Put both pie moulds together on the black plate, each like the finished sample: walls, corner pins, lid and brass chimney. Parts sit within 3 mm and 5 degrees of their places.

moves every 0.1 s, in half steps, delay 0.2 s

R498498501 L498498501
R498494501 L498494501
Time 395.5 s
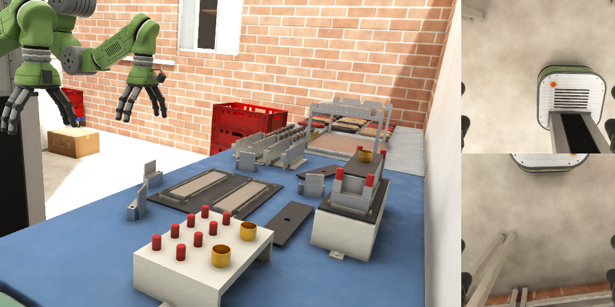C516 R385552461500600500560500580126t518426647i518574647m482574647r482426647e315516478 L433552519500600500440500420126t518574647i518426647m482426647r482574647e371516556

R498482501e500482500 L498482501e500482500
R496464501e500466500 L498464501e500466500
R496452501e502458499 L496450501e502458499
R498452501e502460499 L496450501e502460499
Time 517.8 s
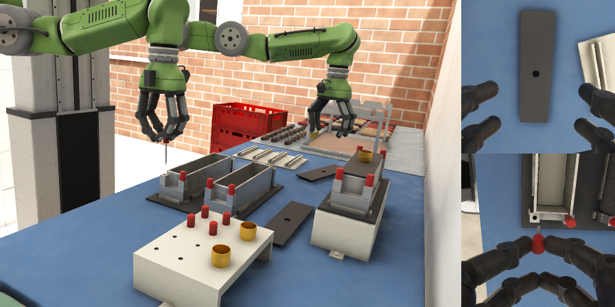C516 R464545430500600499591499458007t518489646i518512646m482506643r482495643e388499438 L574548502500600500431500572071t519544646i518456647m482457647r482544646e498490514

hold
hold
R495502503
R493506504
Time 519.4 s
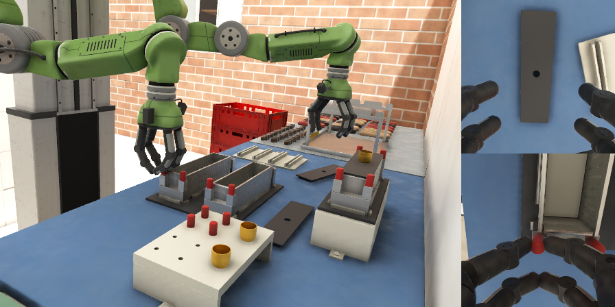C516 R463564431500600500591500459007t518489646i518512646m482506643r482495643e386508438 L574548501500600500431500572071t519544646i518456647m482457647r482544646e498490514

R496502500t500510496i500487495m500492496r500508496
Rt500503499i500495499m500497499r500503499
Rt500499500i500501500m500501500r500499500
Rt500499500i500501500m500501500r500499500
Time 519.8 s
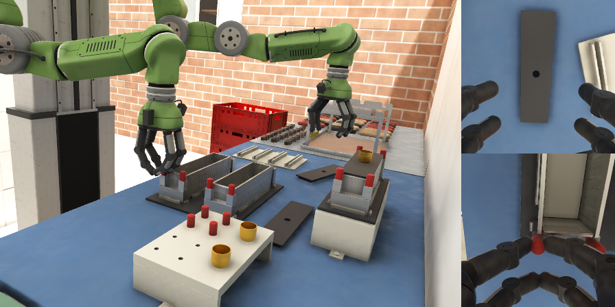C516 R463564431500600500591500459007t518489646i518512646m482506643r482495643e386508438 L574548501500600500431500572071t519544646i518456647m482457647r482544646e498490514

Rt500498500i500502500m500502500r500498500
R498496501t500498500i500502500m500502500r500498500
R498476501t500494500i500506500m500506501r500493501
R499456498502496499500t500492500i500507500m500511502r500488502e507492501 Le502498499
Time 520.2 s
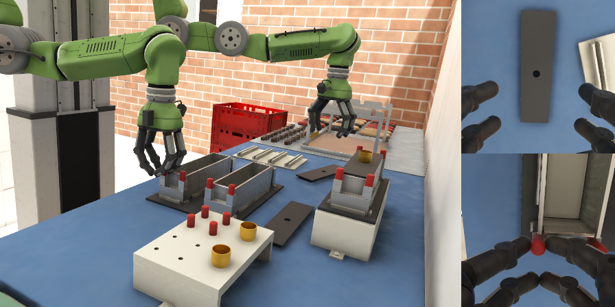C516 R463565431500600500591500459012t518487646i518514646m482508644r482493644e386508438 L574548501500600500431500572071t519544646i518456647m482457647r482544646e498490514

R505454488500480500500m500511502r500488502
R514462476500458500500i500504500
R528470464500436500500m500505501r500495501
R536478454500418500500
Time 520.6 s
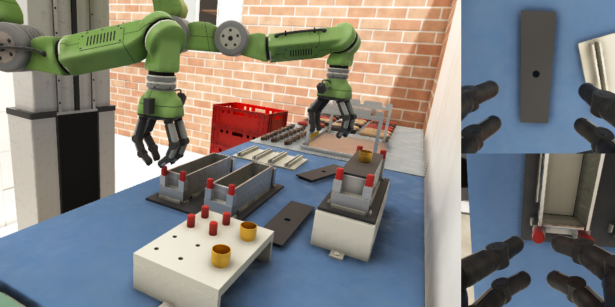C516 R464557430501600500594500466026t518479646i518520646m482517645r482483645e388507438 L574548501500600500431500572071t519544646i518456647m482457647r482544646e498490514

R536486450498410501500t500499500
R537490447498406501500
R538492449498406501500
R538492449499408498500e552502482
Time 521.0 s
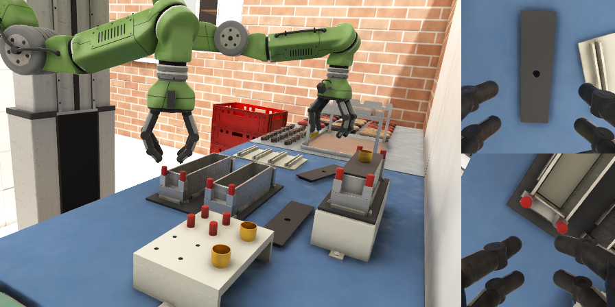C516 R471552421500600501597500522029t518478646i518522646m482522646r482478646e398508437 L574548501500600500431500572071t519544646i518456647m482457647r482544646e498490514

R536494450499408498500
R536496450497406499500e548498479
R536498450497406499500
R538498449499408498500
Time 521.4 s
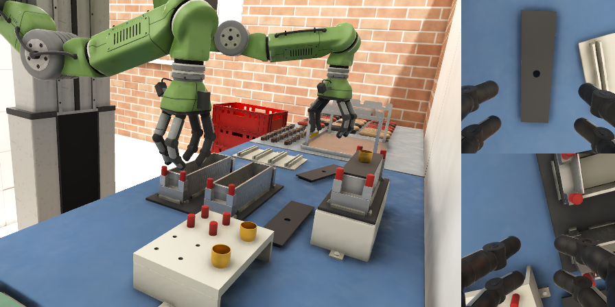C516 R480551410500600501559500580029t518477646i518522646m482522646r482478646e409509433 L574548501500600500431500572071t519544646i518456647m482457647r482544646e498490514

R538500449499408498500
R536504450497408499500
R533512453497416499500
R528518461499428498500
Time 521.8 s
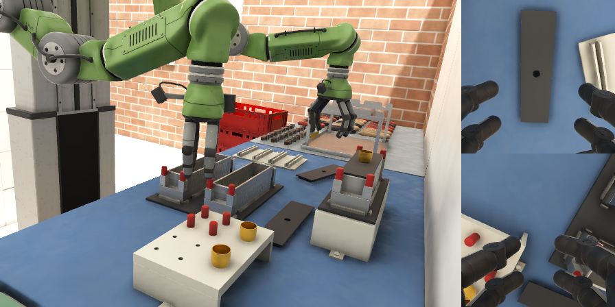C516 R487551400499600500501500600029t518477646i518523646m482522646r482478646e421510427 L574548501501600500431500572071t519544646i518456647m482457647r482544646e498490514

R517528477499452498500
R504534491499480498500
R499522498499494498500
hold
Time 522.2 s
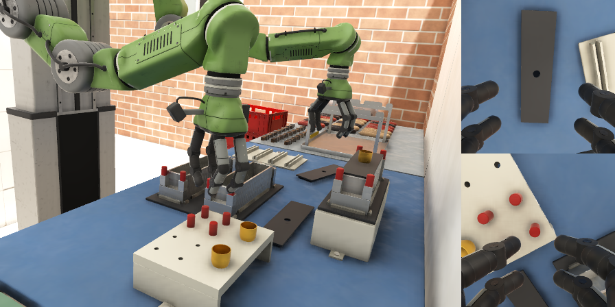C516 R495556390499600500443499582030t518477646i518523646m482522646r482478646e428513422 L574548501500600500431500572071t519544646i518456647m482457647r482544646e498490514

R497500502
hold
hold
hold
